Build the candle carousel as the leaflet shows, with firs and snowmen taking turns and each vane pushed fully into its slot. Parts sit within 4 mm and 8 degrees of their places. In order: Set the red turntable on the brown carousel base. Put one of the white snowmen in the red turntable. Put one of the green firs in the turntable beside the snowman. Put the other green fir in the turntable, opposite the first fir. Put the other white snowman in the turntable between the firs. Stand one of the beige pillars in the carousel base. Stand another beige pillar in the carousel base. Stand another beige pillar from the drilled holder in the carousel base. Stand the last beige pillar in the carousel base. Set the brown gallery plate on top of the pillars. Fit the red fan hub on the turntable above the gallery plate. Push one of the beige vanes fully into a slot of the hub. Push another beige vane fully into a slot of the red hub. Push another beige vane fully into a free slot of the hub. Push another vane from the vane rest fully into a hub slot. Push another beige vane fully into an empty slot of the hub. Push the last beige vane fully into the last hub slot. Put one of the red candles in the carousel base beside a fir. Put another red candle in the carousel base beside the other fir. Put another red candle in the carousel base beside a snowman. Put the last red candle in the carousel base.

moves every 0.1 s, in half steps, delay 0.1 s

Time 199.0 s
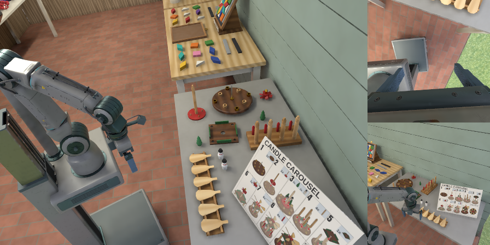C542 R427682407501600500545500411110e349593436

hold
B500500506
B500500521
B500500541
R500500502 B500500557
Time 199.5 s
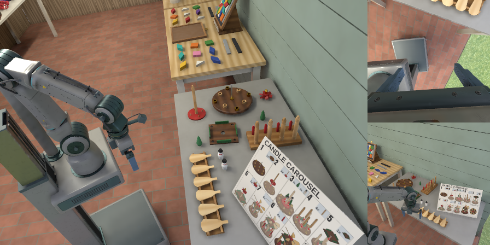C542 R428682410501600500548500412110e349593436

B500500561
B500500555
B500500541
B500500521
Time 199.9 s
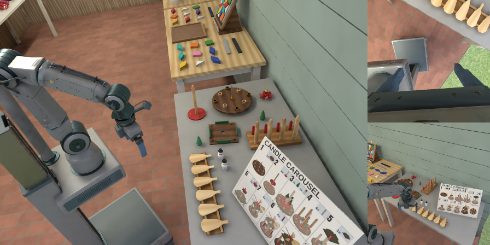C542 R432682424501600500562500421110e349593436

B505500507
R500500498 B514500503
B527500509
B539501516
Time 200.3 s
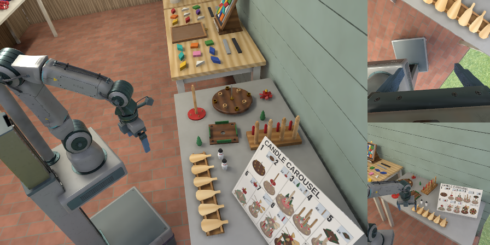C542 R435682428501600500564500423110e351593437

B550501521
B558501524
R501500502 B564501526
B567502529
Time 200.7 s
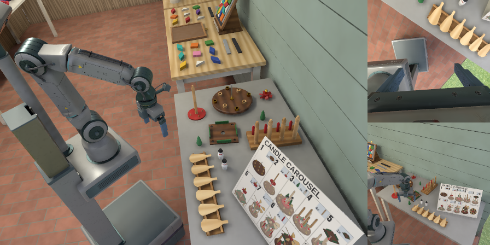C542 R451682447501600500568500427110e366593450

B569502530
B568502528
B564502526
B558501524
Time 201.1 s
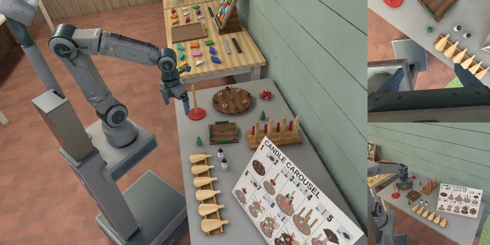C542 R472682475501600500574500433110e386593470

B550501520
B541501515
B529501512
B517500506
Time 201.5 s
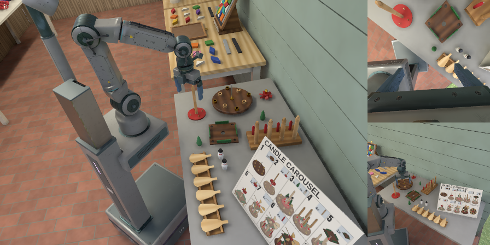C542 R484682495500600500578500438110e400593487

hold
hold
hold
hold
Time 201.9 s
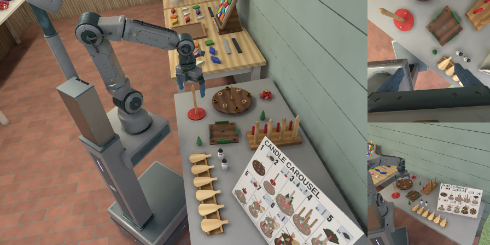C542 R486682497501600500578500438110e403593490

hold
R500502515500504500500
R499508532500510500500
R498520560500514500500
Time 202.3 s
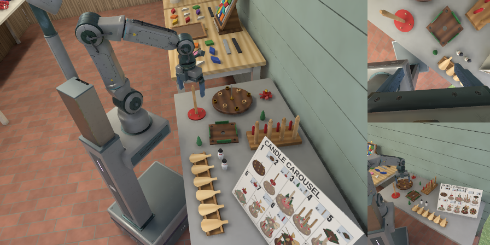C542 R486683499501600500577500436110e403593490

R498530580500516500460
R496536592500518500460
R497540595500518500460
R497540595502516501471
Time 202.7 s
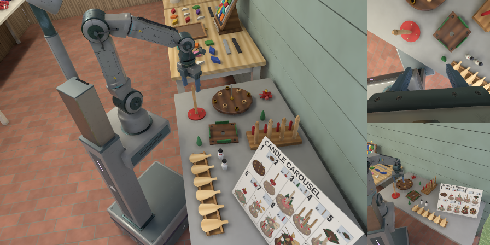C542 R485689516501600500569499428070e407592495

R497540595502516501500
R496538592500516500500
R496536588501514498500
R498528569503510499500
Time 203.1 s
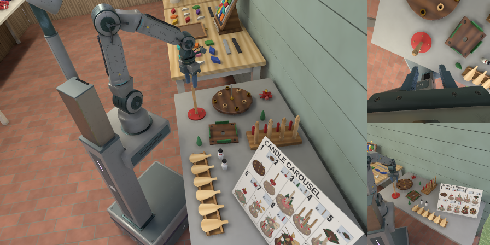C542 R485697535500600499560499420045e414592505

R498518545502508501500
R499508522
hold
hold
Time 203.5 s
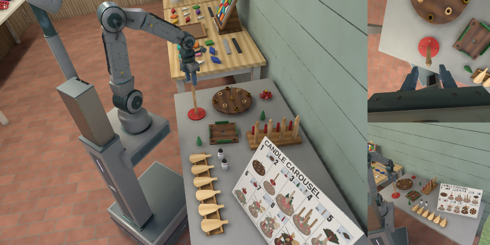C542 R484701543500600500556500417045e418593511

hold
hold
R502518501
R504538502
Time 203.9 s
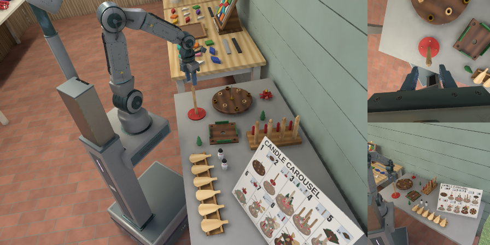C542 R485701543500600500557500418045e418592511

R504556502
R502560501
R500560500
R500556500
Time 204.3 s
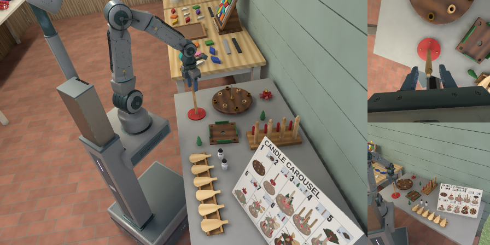C542 R485712544500600500557500418045e423594518

R500548500
R500538500
R500522500
hold
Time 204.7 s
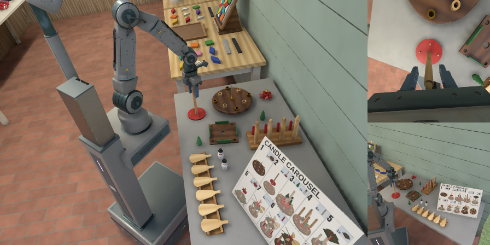C542 R485721544500600500557500418045e429596525

R500500500
hold
R500500500500500500460
R500500500500500500460
R500500500500500500466
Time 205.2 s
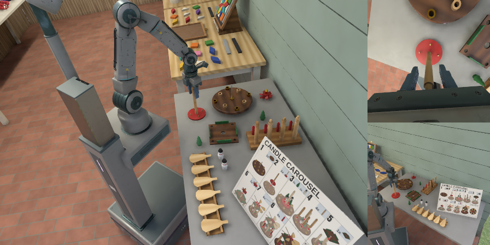C542 R485722544500600500557500418033e430596525

hold
R500496500
R502478501
R509454504
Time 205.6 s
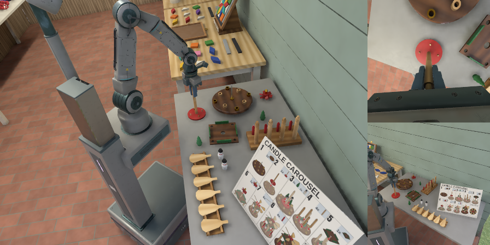C542 R485721544500600500557500418015e430596525

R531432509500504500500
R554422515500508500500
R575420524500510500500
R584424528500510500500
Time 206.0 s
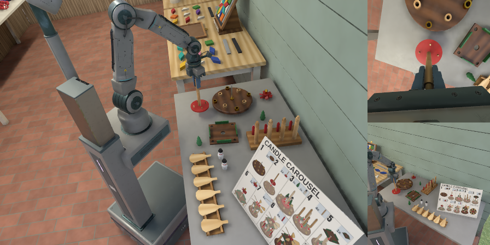C542 R493707546500600500554500416015e427595521

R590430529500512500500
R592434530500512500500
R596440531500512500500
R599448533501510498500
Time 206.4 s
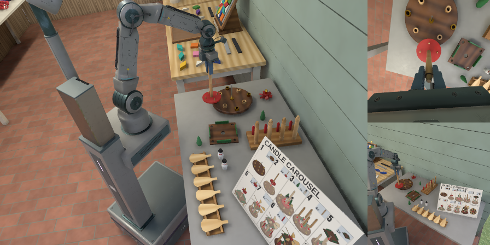C542 R511692552500600500547500412017e433598527

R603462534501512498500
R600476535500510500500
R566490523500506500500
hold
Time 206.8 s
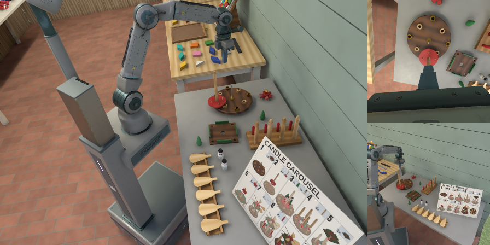C542 R532685559500600500540500408000e447605536

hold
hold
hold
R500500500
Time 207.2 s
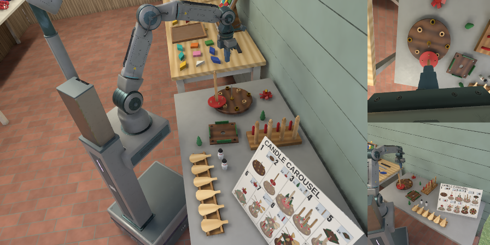C542 R533685559500600500540500408000e449607537

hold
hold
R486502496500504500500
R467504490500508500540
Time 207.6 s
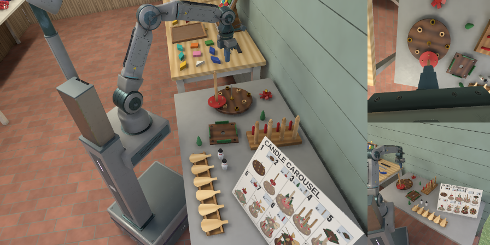C542 R532685559500600500540500408000e449607537

R441512480500512500540
R425522476500512500536
R432522476500512500500
R450516485498508499500
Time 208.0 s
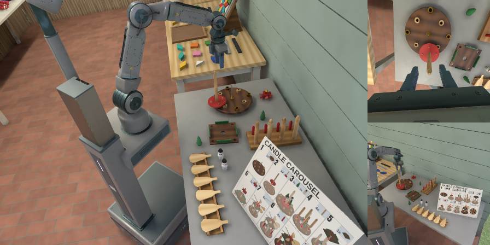C542 R520689555500600500532500405045e441602533

R475510493
R492504499500502500500
hold
hold
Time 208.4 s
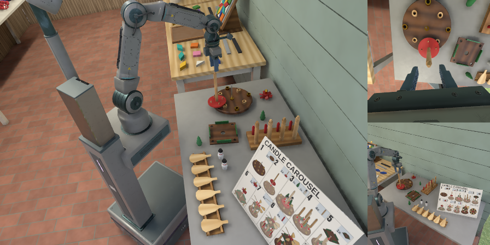C542 R515690554501600500529500404045e436599530

R500518500
R500540500
R500556500
R500560500
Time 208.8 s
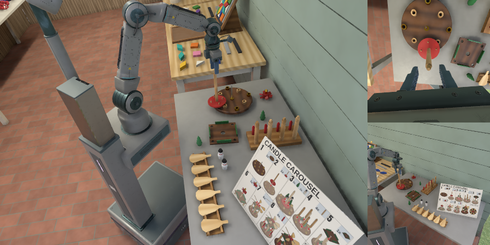C542 R515695554501600500529500404045e437600531

R500558500
R501556498
R500548500
R500540500
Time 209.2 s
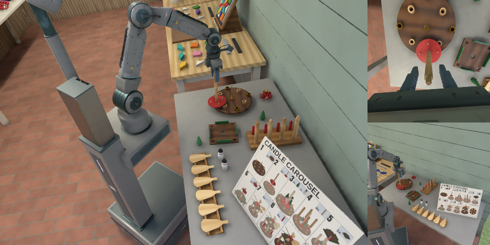C542 R516707554501600500529500404045e441603535

R500522500
R500508500
hold
hold
R500500500500500500460
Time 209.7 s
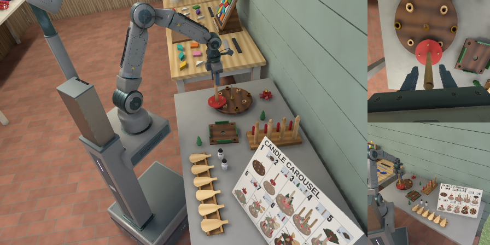C542 R516711554501600500529500404045e443604536

R500500500500500500460
R500500500500500500469
hold
hold
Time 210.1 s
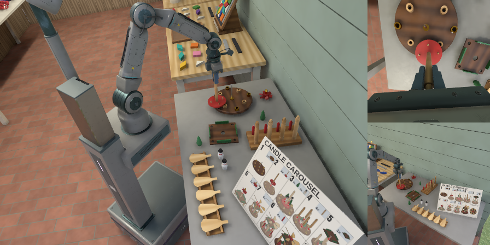C542 R516711554501600500529500404015e443604536

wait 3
R500478500
R503452499
R508420501500504500500
R518404504500510500500
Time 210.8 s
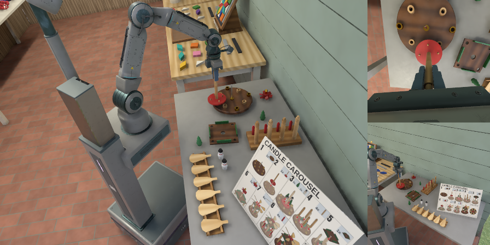C542 R516705554501600500529500404015e442603535

R533406510500512500500
R549422513500512500500
R569450522500512500500
R582474527500512500500
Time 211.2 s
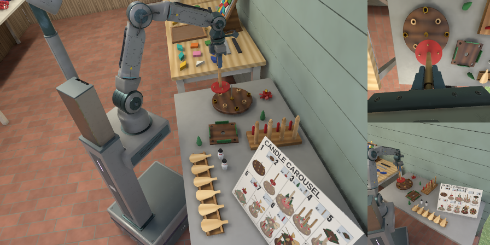C542 R524687556501600500521500402015e441602534

R574494526500510500500
R553502519500508500500
R526502509
hold
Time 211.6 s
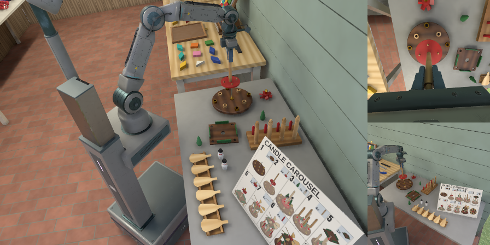C542 R537686561500600500514500401015e452610540

R502500501
hold
R500502500
R500510500
R501518498
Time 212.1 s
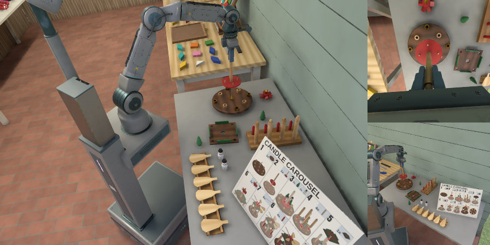C542 R538686561500600500514500401015e453610540

R501522498
R500520500
R500518500
R500516500
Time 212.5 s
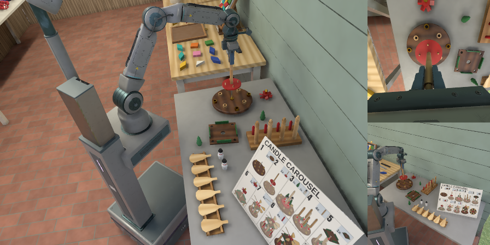C542 R538690561500600500514500401015e454611541

R500510500
hold
hold
hold
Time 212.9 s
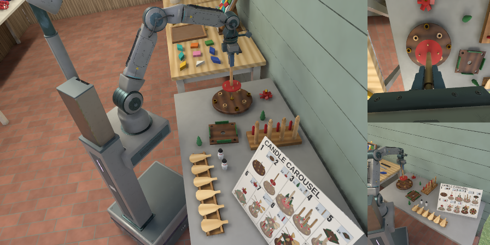C542 R538692561500600500514500401015e454611541

R500520500
R500544500
R502568501e512516518
R500576500
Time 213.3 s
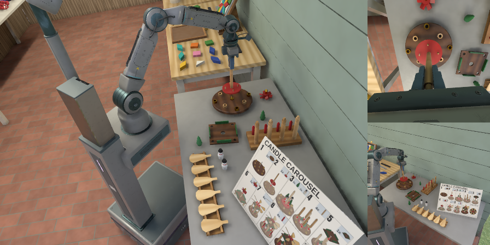C542 R538698561500600500514500401015e455612542

R500568500
R500554500
R500538500
R500526500
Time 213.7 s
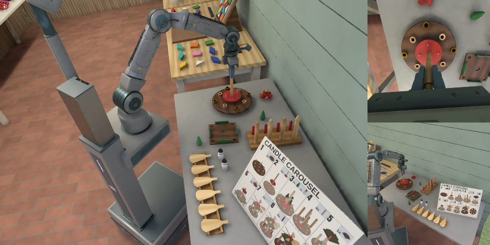C542 R538711561500600500514500401015e458616545

R500514500
hold
hold
R500504500500500500530
hold
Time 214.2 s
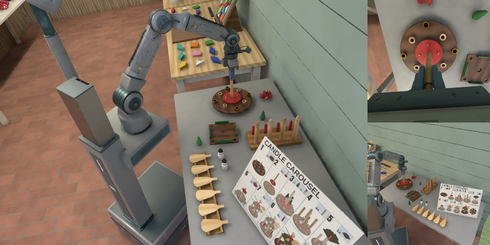C542 R538713561500600500514500401015e459617546

hold
hold
hold
hold
R500484500
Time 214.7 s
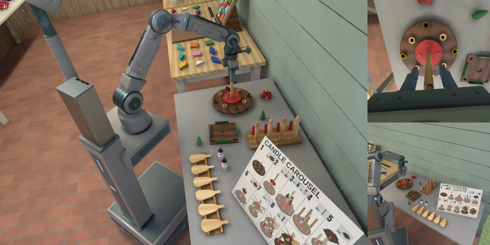C542 R538714561500600500514500401045e459617546

R496470498500498500500
R484472486502492496500
R470490469501486494500
R454508445502476490500
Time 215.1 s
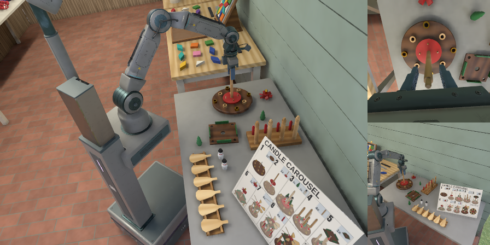C542 R537710560501600500516500401045e457615544

R444520425503468488500
R445526408506464487500
R454528401506466487500
R465530395506468487500
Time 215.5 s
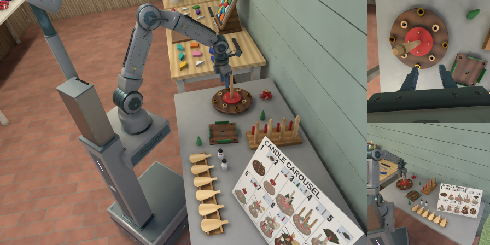C542 R526713545509600504536500407045e449605533

R471530393505468489500
R476528391507468490500
R480528391507470490500
R483528390507470490500
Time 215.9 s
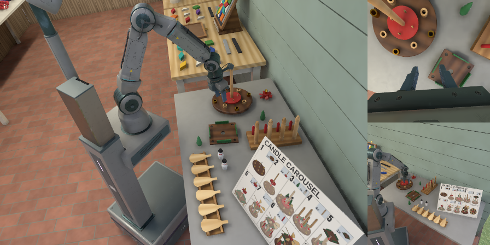C542 R520719524516598510556500417045e447601519

R482528392507470490500
R485528391508470492500
R485528391508470492500
R486528389510470493500
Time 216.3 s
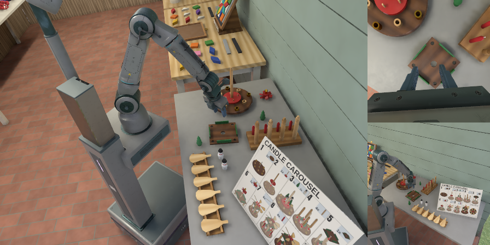C542 R516725501519596519572499431045e450601504

R485528391510470493500
R488526390510470493500
R487526391510470493500
R485528391510470493500e528540423
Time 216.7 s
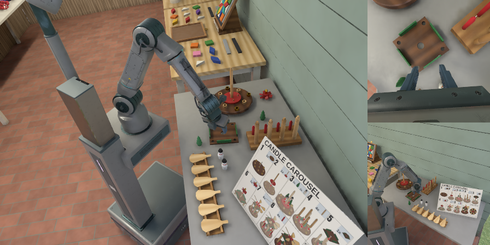C542 R513731478518594529585500448045e455606487

R484526397511472494500
R488520418509476495500
R493514442505484498500
R495508472503492499500
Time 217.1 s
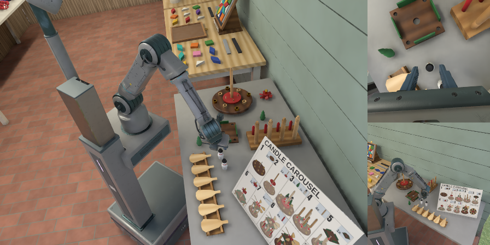C542 R510736457515591539594500465045e460614472

hold
hold
hold
hold
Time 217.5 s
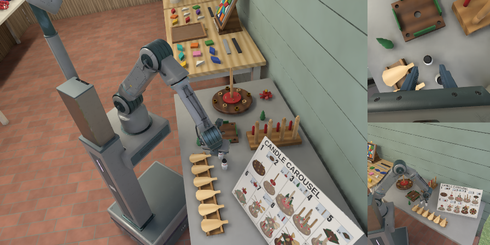C542 R509737454514590541595500469045e461616469

R501520507
R503540517
R505554524
R505554524
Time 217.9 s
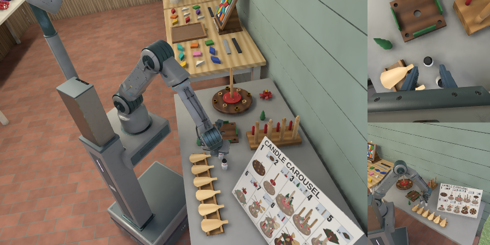C542 R510741455514590541595500469045e462618468

R505550524
R506542520
R504524511
hold
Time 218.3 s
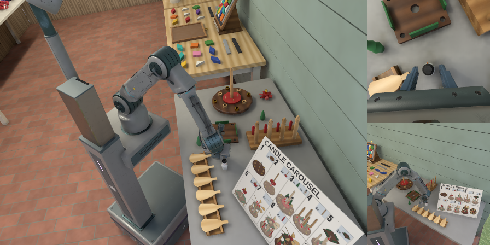C542 R511751460514590541595500469045e467623466

R500500500
hold
R500500500500498500460
R500500500500498500460
